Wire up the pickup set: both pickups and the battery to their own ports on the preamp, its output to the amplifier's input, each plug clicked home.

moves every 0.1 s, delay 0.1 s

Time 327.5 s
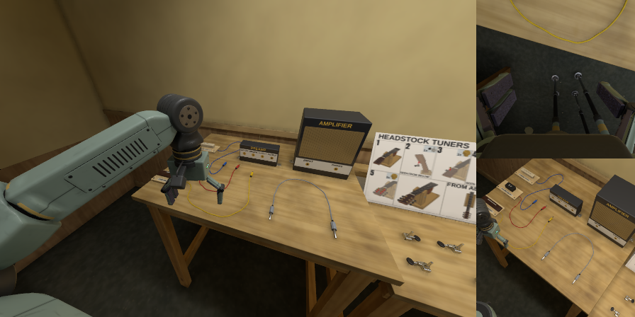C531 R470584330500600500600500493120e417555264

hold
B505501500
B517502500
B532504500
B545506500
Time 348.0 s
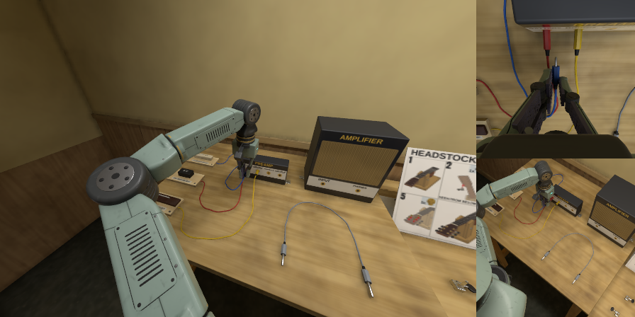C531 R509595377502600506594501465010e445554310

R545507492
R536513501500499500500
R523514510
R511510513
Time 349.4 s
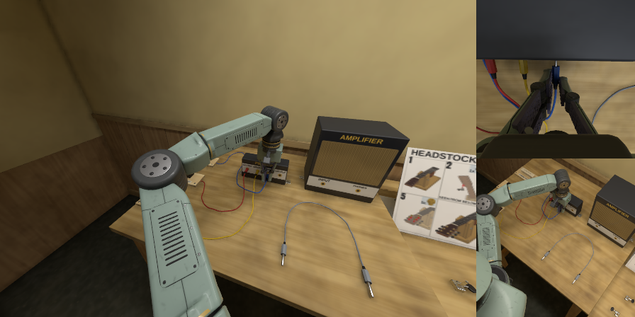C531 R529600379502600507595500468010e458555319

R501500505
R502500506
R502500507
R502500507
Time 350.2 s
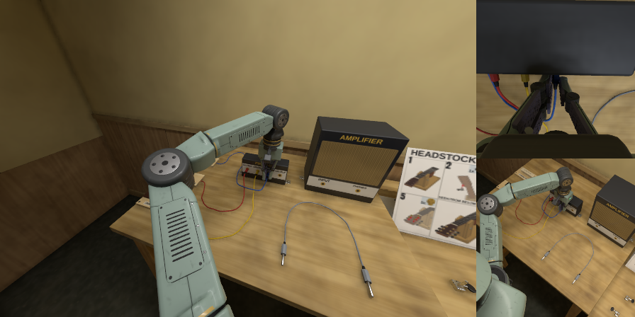C531 R530601383501600505595500468010e462555322

R502500506
hold
hold
R501500502
R500500499
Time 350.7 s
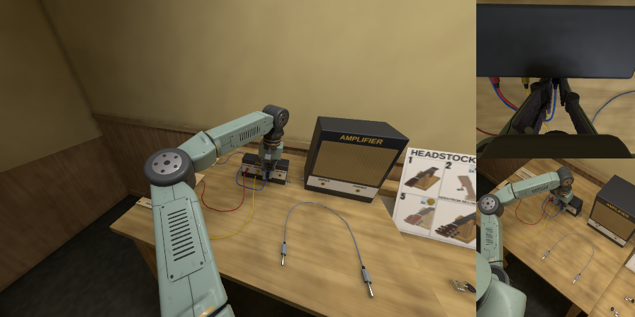C531 R530601383501600505595501468010e462555322

R500500498
hold
hold
R500499499499500500510
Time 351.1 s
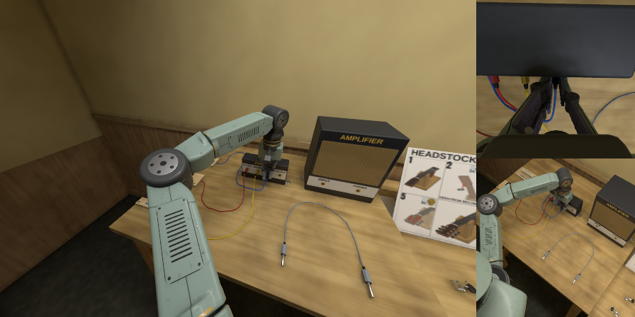C531 R530601382502600507595501468010e461555321

R500499500499500500508
hold
hold
hold
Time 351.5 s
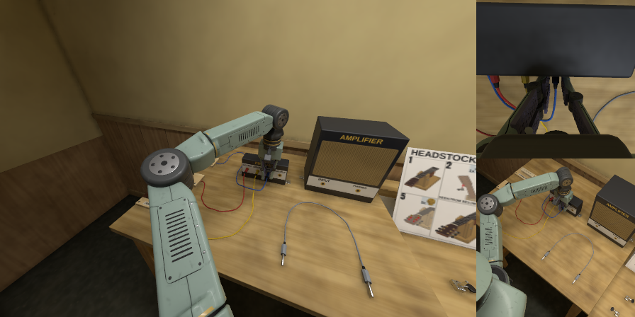C531 R530600382502600506595500468018e461555321

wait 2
R499491497500500500510
R500483494500498500500
R505481485501489500500e499483492
R510486477500479500500
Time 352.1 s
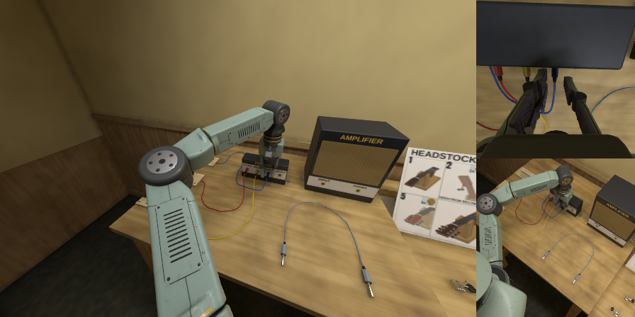C531 R530596380502600507596500471028e461553320

R515492473500472500500
R518497471500468500500e503496500
R519500470500466500500e504499502
R519501470499466499500e505501503
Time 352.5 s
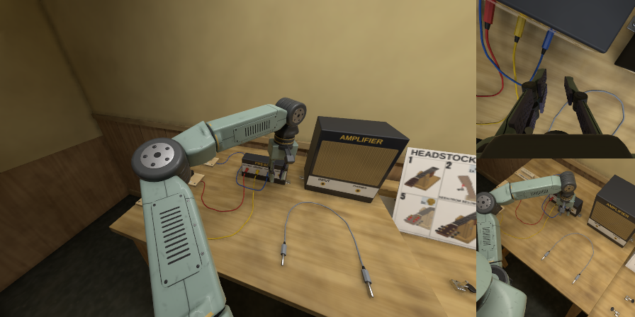C531 R537593368499600507599500514028e461547318

R519500471499466499500e507501504
R519500471499466500500e509495502
R519500471500467500500e510496503
R518500470500467500500e511499504
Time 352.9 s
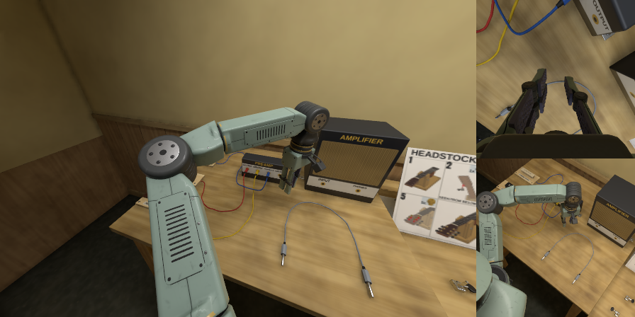C531 R545593356496600506580500560028e464546319

R518500470499466500500e511497503
R519500471499466500500e513500506
R518500472500466500500e514498505
R518500471500467500500e513499504
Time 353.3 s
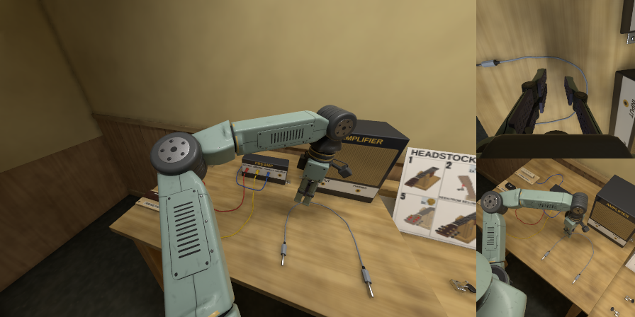C531 R553593343493600503540500592028e469546321

R518499471500467499500e513499504
R518500471499467499500e514502506
R518500472499466500500e515502506
R519501470499465500500e516503506
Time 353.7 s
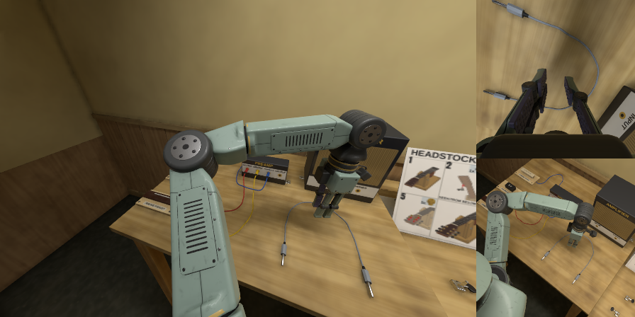C531 R561593330493600499491500600028e475545323

R518500471500467500500e515501505
R518500470500466500500e516502505
R518500471500467500500e516500504
R518500471500467500500e517501504
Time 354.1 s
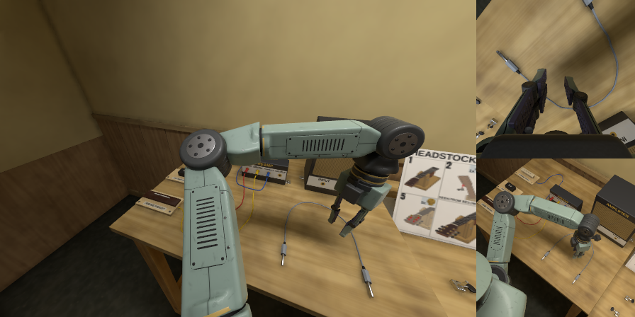C531 R569593317494600496444500583028e483545325

R518500471500466500500e518502504
R517502472499467499500e518507505
R516511475499471499500e515507505
R513521480500476500500e513510506
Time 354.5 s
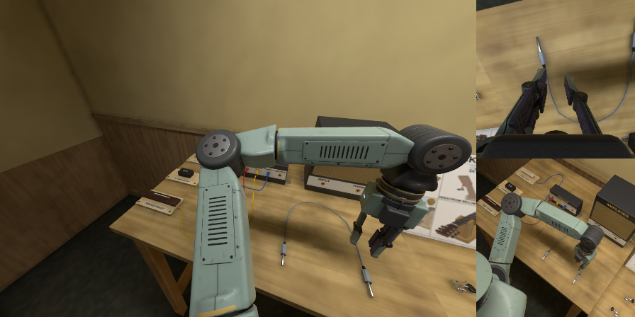C531 R577594304497600494411500546028e490546326

R507524488500486500500e509517508
R502522495e504519508
R500512500
R500504500
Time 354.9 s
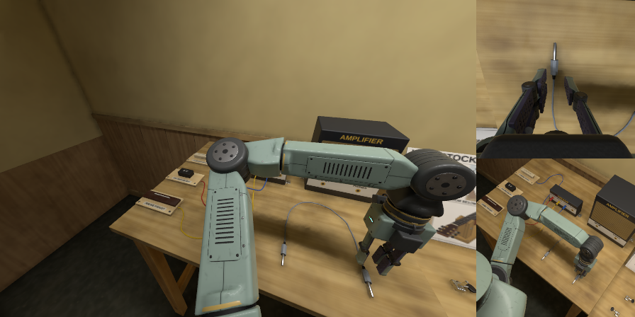C531 R579603300498600493405500530028e495552329

hold
hold
R500504499
R501509498500501500500
R501513498500502500500
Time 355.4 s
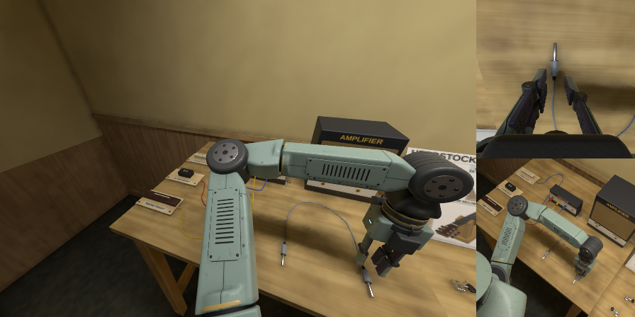C531 R579604300498600493405500530028e495553330

R501515498500503500495
R501514499
R500511499
R500506500
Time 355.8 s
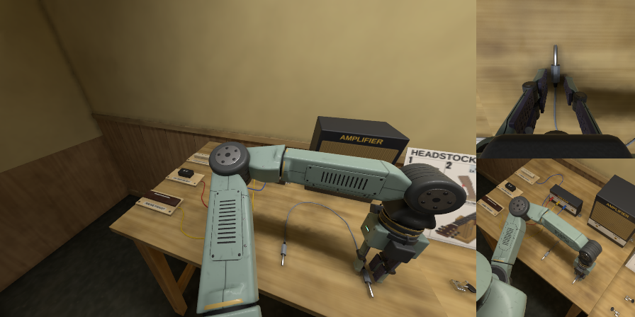C531 R580610299498600493406500533024e495556331

hold
hold
R500500500500500500477
hold
hold
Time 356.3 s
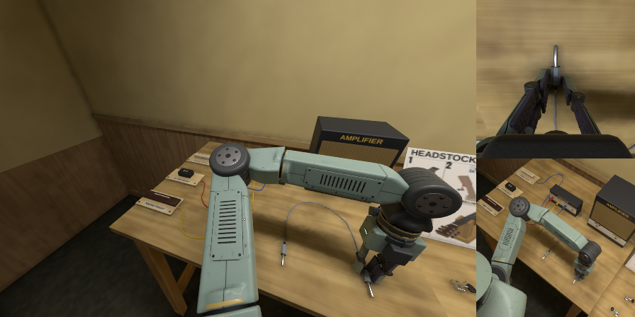C531 R580612299498600493406500533023e495557331

hold
hold
hold
hold
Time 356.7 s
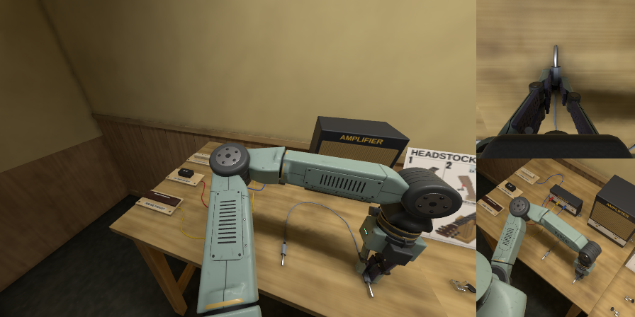C531 R580612299498600493406500533013e495557331

hold
R500490500
R499480501500501500500
R496471506500508500500
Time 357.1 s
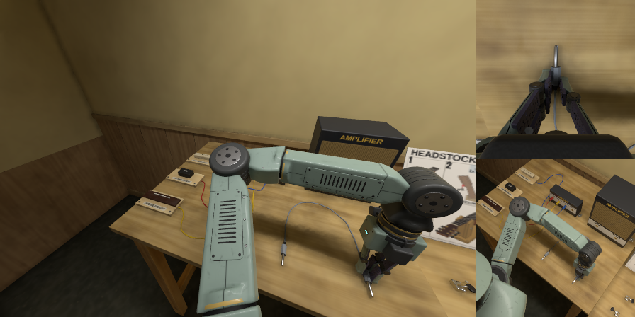C531 R580610299498600493406500533013e495556331

R492467512500517500500
R488478519500525500500e493508502
R485492523500531501500e491514504
R484500524500534501500e486504500
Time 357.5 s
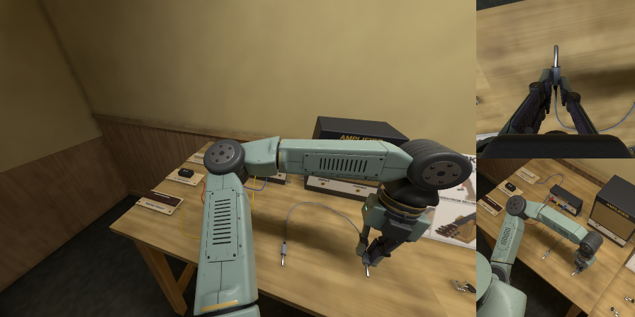C531 R577598304497600494416501554013e493555330

R484500524500534500500e483498497
R484500524501533500500e482494495
R484500525501534500500e483498496
R484500524500534500500e483496495
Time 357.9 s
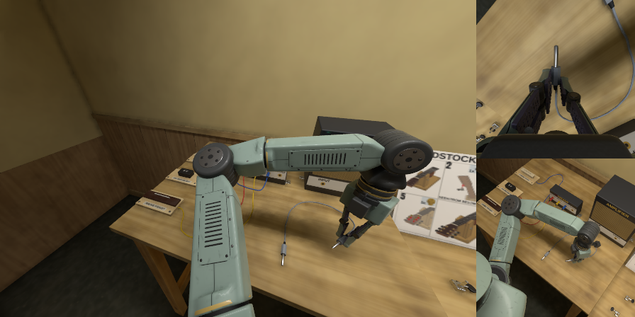C531 R570598314494600497453500588013e486555329

R484500523500534500500e484499496
R484500523501533500500e484500496
R484500524500534500500e484499495
R484500524500534500500e484502496
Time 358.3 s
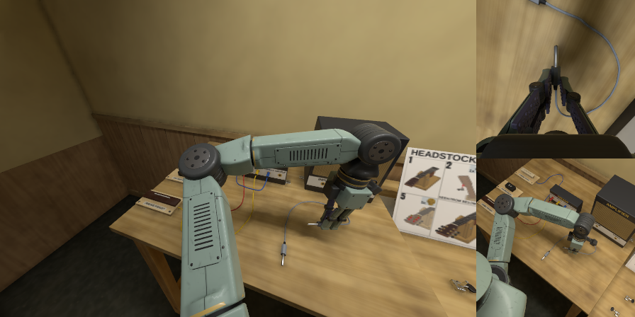C531 R563598325493600500502500600013e478555328

R484500524501534500500e484498494
R483500524501534500500e485501495
R483499524500534500500e484499494
R484500524500534500500e484498493
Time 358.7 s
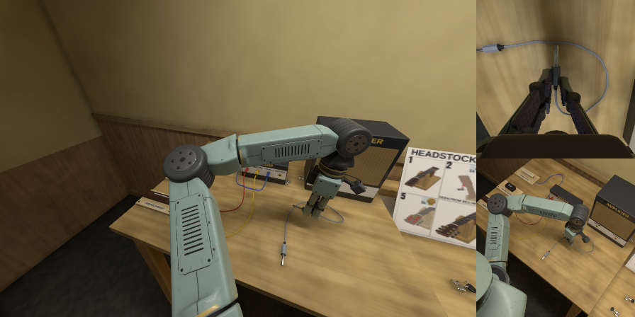C531 R555598335494600504551500586013e471556326

R484500524501534500500e487505496
R483500524501534501500e486503495
R483500524500533501500e486498493
R483500524500534500500e487504495
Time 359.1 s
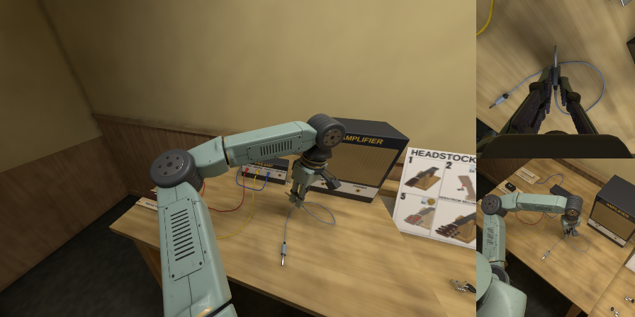C531 R548598346497600506587500550013e464557323

R484500524500534500500e488510497
R484500524500533500500e489500494
R484501525501533500500e491499495
R488503525501529500500
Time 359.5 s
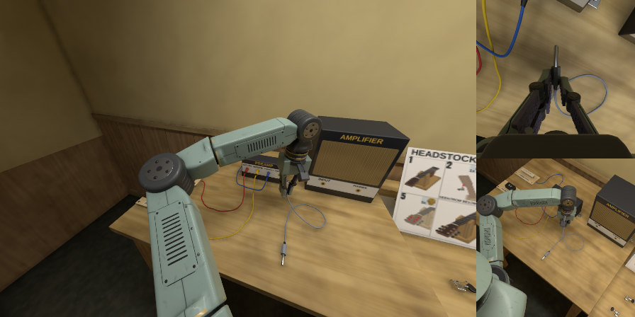C531 R541598357500600506600500501013e459558321

R493507526500523500500
R499507523500513500500
R504506518
R504503510
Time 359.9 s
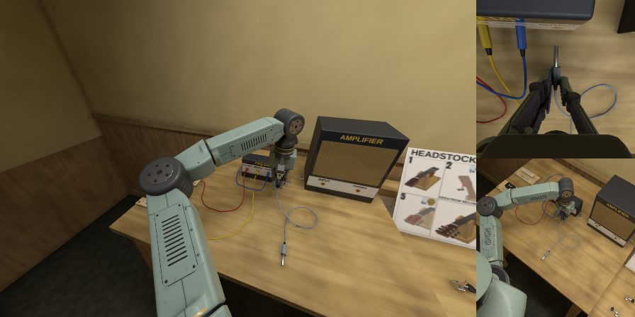C531 R538600368503600506595499468013e459562322

hold
hold
hold
hold
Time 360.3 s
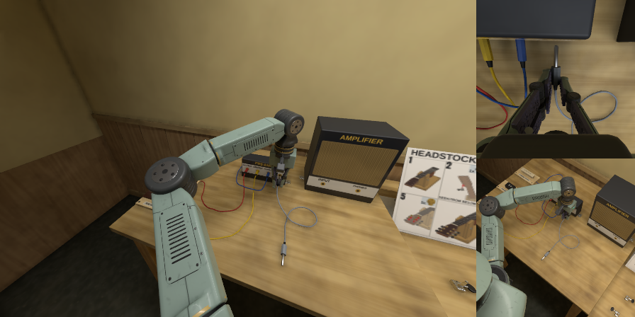C531 R539601370502600506595500468013e461562323

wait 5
R501500501
R502499503
R502500504
R502500505
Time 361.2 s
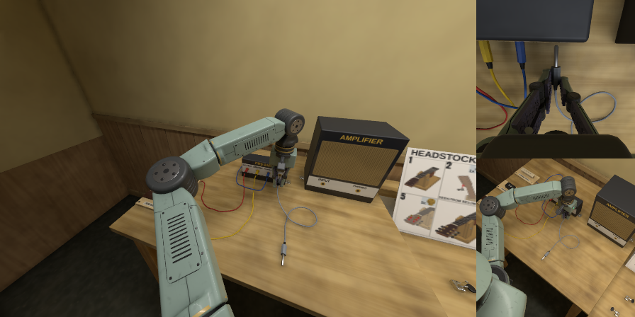C531 R539601371503600506595500468013e461562323

R502500505
R501500505
R502500505
R502500505
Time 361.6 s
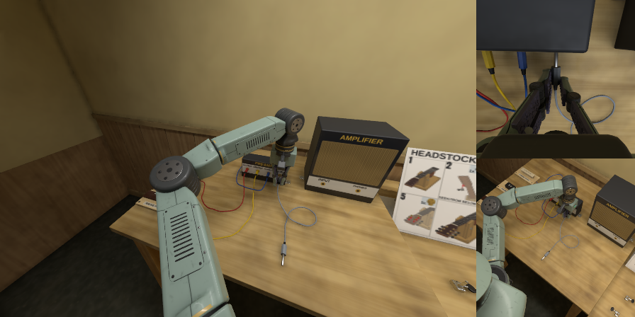C531 R540601373502600506595500468013e463562324

R502500505
R502500505
R503500506
R503500507
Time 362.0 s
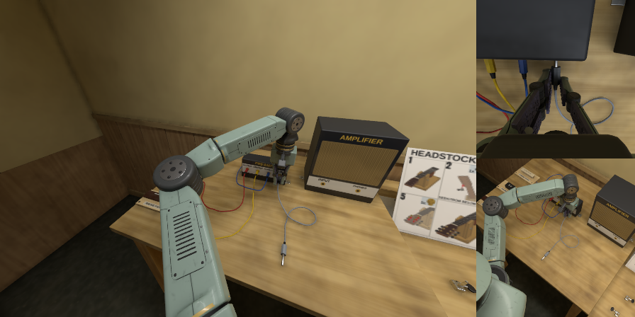C531 R540601375502600506595500468013e464562325

R503500506
R503500506
R503500507
R503501509
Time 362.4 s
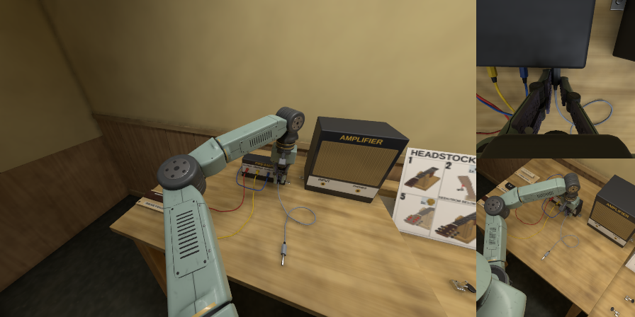C531 R541601377502600505595500468013e466562326

R504501510
R504500508
R503500507
R503500507
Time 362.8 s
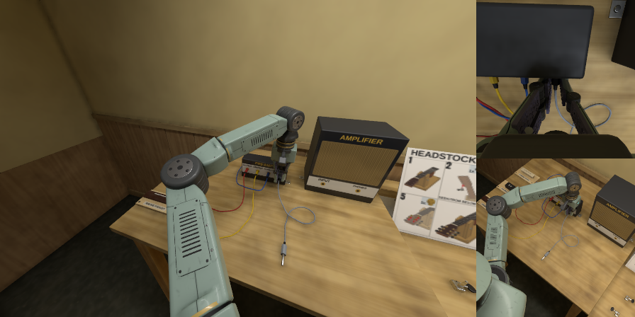C531 R542601379502600505595500468013e468562326

hold
hold
R501500501
R500500498
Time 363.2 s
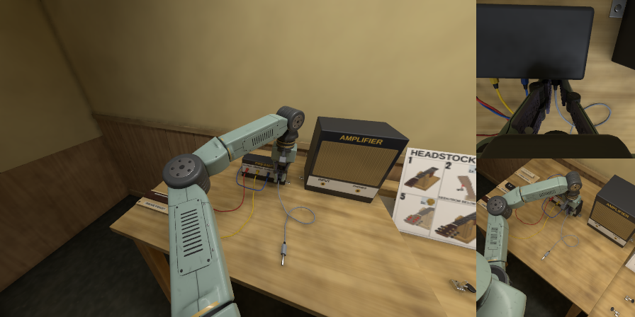C531 R542601379501600505595500468013e469562327

R500500497
hold
R500499498500501500500
hold
R500499498500500500510
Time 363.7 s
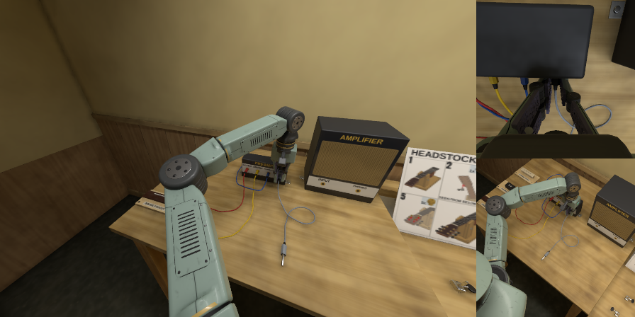C531 R542601378502600507595500468013e467562326

R500499498500500500508
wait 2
R500499498
R500500500
hold
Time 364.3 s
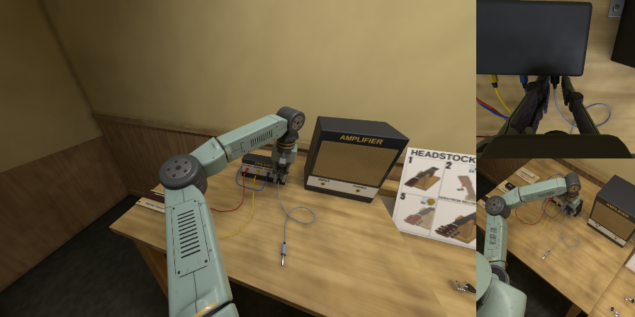C531 R542601378502600507595500468021e467562326

hold
hold
R499491498500500500507
R498482495500498500500
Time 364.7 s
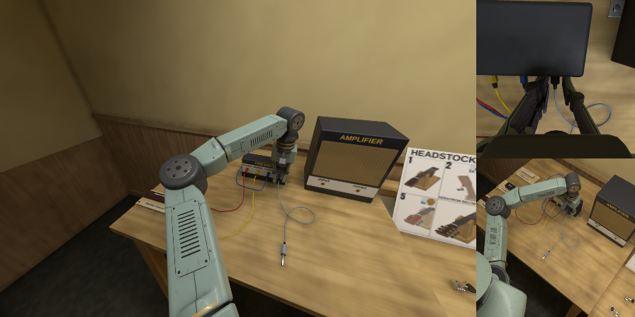C531 R542601378502600507595500468021e467562326

R497480488500489500500
R497485481501479500500
R498492479501473500500
R498497478501469500500
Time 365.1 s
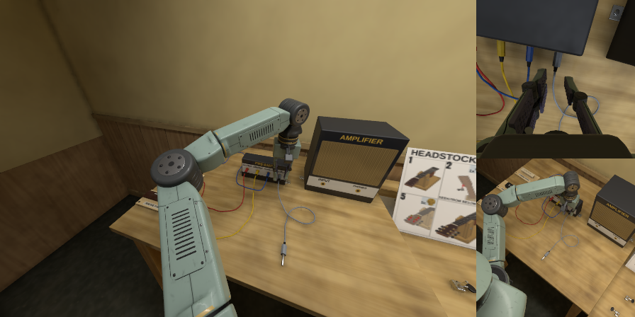C531 R541593372501600508599500489028e465557324

R497500478501467500500
R497500478501467500500
R497500477501467500500
R498500477501467501500
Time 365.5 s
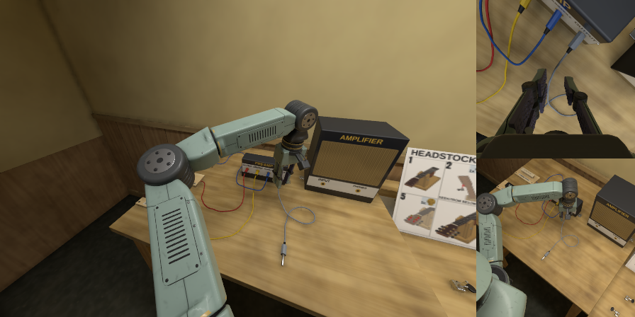C531 R539593362496599510593500537028e462552320

R497500478500467501500
R497500478500466501500
R497500478500466501500
R498500479501467501500e500497498
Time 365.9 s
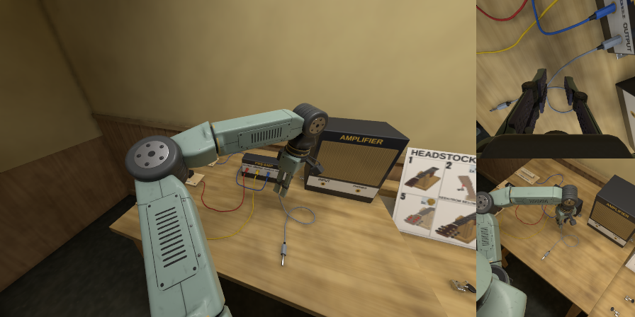C531 R538593353490599508563500578028e460545316

R498500479501468501500e499500499
R498500478500467501500e500496497
R497499478500466501500e499500500
R497500479500467501500e499500499
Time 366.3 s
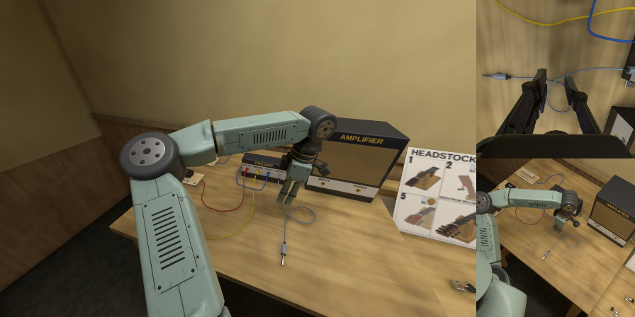C531 R537593343486599503519499598028e460543315

R497501479499467502500e498495496
R497500479499467502500e497501499
R497499479499467501500e495500497
R496501479499467501500e493502497
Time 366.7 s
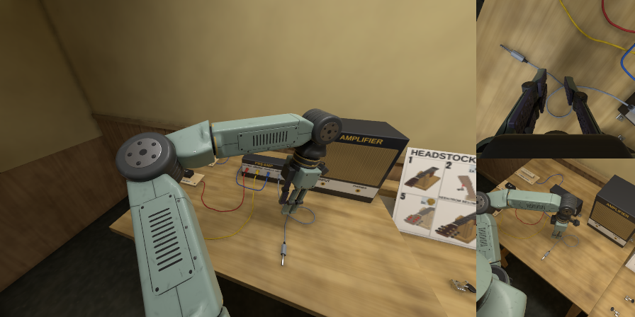C531 R536593334484599495469500595028e459543314

R496500479499468501500e492503497
R497500479498468501500e491500494
R497500479498466501500e490504495
R497501479499467501500e488503493
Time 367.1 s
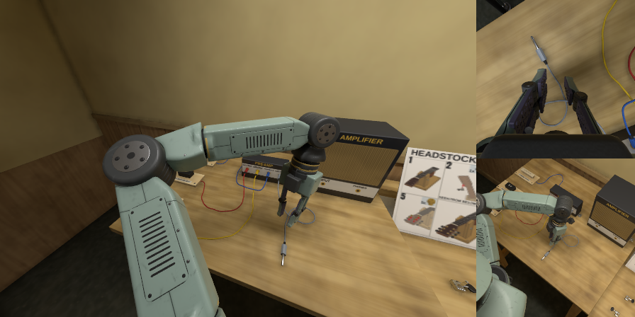C531 R534593325487598487428500569028e455543312

R496511481499470501500e486505493
R497520484498476501500e487514499
R498523490498485500500e490518503
R499521497499494500500e494513503
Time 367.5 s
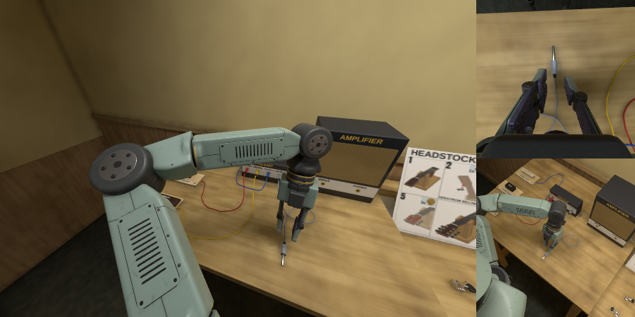C531 R533599317493598481406500535028e450546310

R500512500e498506502
hold
R500500500
hold
R500501500
R500508500500499500500
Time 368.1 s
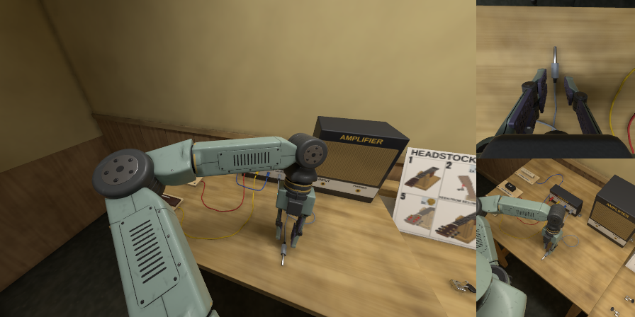C531 R533603317493598480405500533028e448550311

R500516500500499500495
R501519500
R501516499
R500509499
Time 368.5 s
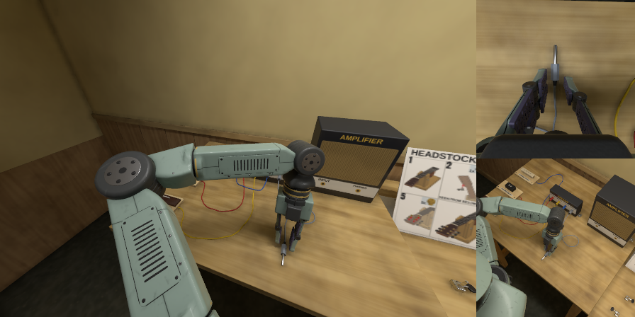C531 R533609316493598480405500532024e448552312

R500503500
hold
R500501501500499500477
hold
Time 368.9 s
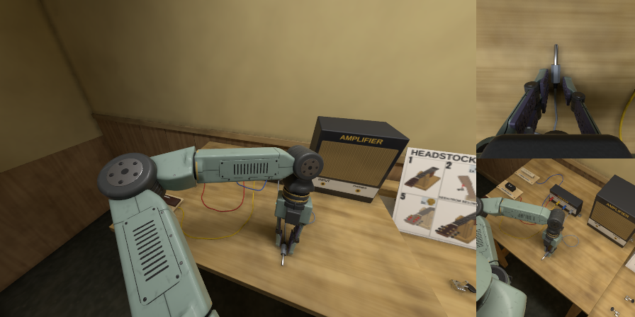C531 R533611316493598480405500532023e448553312

hold
hold
hold
hold
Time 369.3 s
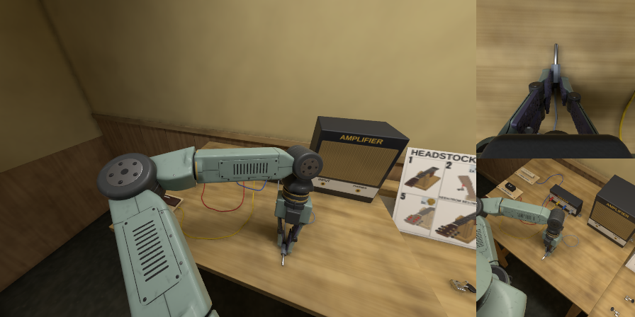C531 R533611317494598480405500531013e448553312

hold
hold
R500491500
R500480500500502500500
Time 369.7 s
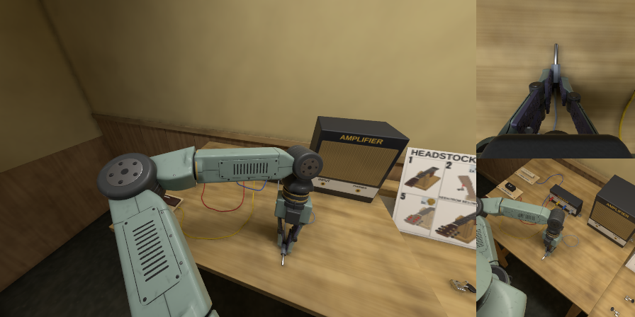C531 R533611317494598480405500531013e448553312

R504470502500509500500
R509467506500517500500
R514477509500525500500
R516491511500531500500
